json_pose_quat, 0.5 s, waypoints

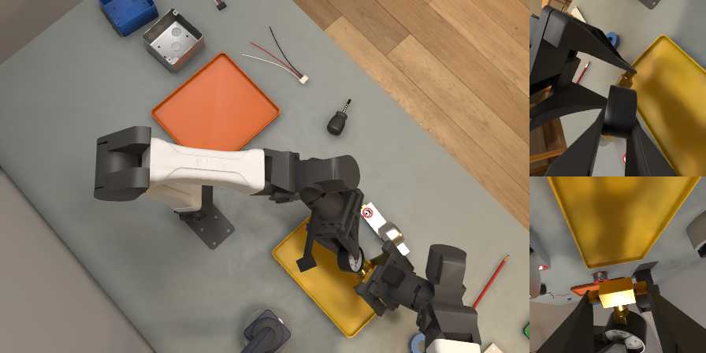R 213 -50 905, -21 72 -66, -97 -22 6, 59. L 210 6 951, 13 -75 -65, -48 53 -70, 27. Camera 40 53 1970, 15 16 -98, 74 -68 0
{"right": {"position": [0.213, -0.050, 0.905], "rotation": [0.234, -0.704, 0.577, 0.341], "gripper": 0.059}, "left": {"position": [0.210, 0.006, 0.951], "rotation": [0.048, 0.252, -0.873, 0.415], "gripper": 0.027}}

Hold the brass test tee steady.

{"right": {"position": [0.213, -0.051, 0.904], "rotation": [0.231, -0.705, 0.579, 0.339], "gripper": 0.049}, "left": {"position": [0.207, 0.005, 0.948], "rotation": [0.049, 0.250, -0.874, 0.415], "gripper": 0.017}}
